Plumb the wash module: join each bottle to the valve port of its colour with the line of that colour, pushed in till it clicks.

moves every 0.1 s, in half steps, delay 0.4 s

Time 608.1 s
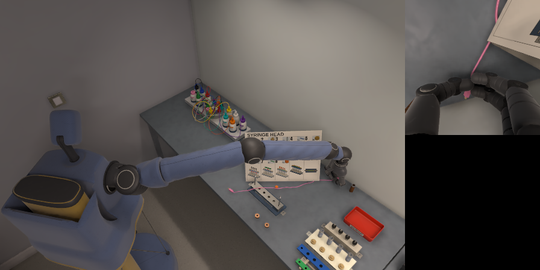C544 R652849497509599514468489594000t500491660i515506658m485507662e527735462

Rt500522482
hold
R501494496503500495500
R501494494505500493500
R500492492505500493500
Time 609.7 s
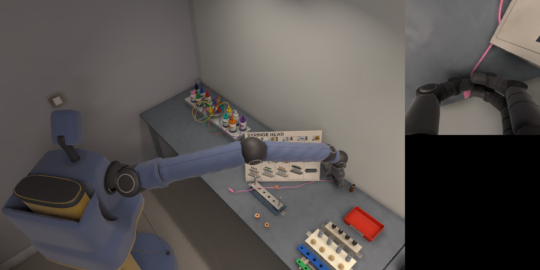C544 R653848496517597519469487594000t500491660i515506659m485507662e527726453

R511494496
R513496495
R515496495
R515494495
R517494494
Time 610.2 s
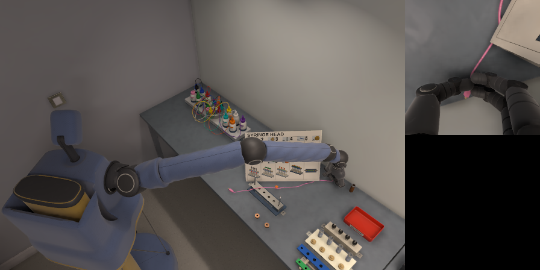C544 R653848496517597519469487594000t500491660i515506659m485507662e527727454

R519494494
R519494492
R521494491
R523494493
R523494493
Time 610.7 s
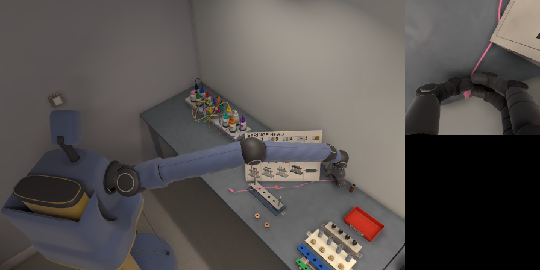C544 R653848496517597519469487594000t500492660i515507659m485507662e527729454

R523494493
R525494493
R525494493
R525494493
R498496498500498498500
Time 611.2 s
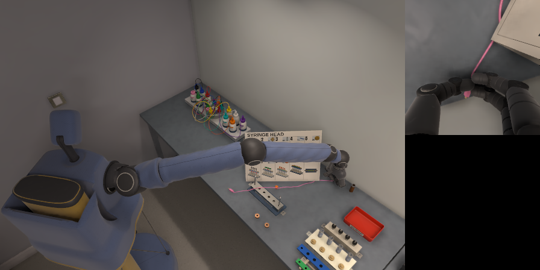C544 R654848495516597519470487594000t500492660i515508659m485507662e527730455

hold
hold
R501492494
hold
hold
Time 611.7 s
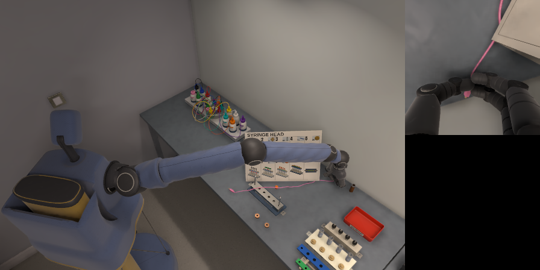C544 R654849495516597519470487594000t500492660i515507659m485507662e527729454

R503492495502498498500
R507492494
R509494494
R511494496
R511496496
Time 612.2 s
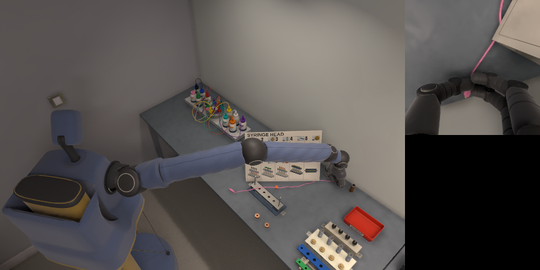C544 R654848495517597519469487594000t500492660i515507659m485507662e527728454

R513496495
hold
hold
R511494496499498496500
hold
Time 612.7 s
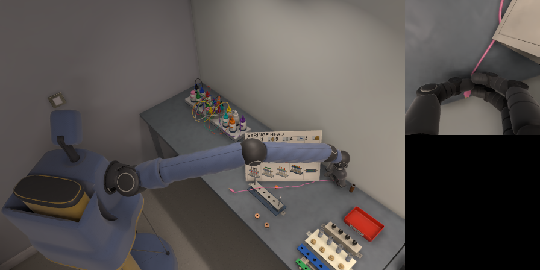C544 R654848495516597519469486594000t500492660i515507659m485507662e527730454

hold
hold
hold
hold
hold
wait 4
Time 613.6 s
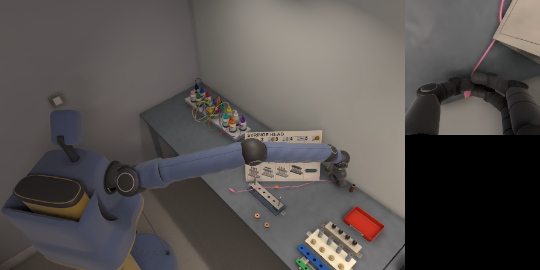C544 R654848495517597519469487594000t500492660i515507659m485507662e527730454

hold
hold
hold
hold
hold
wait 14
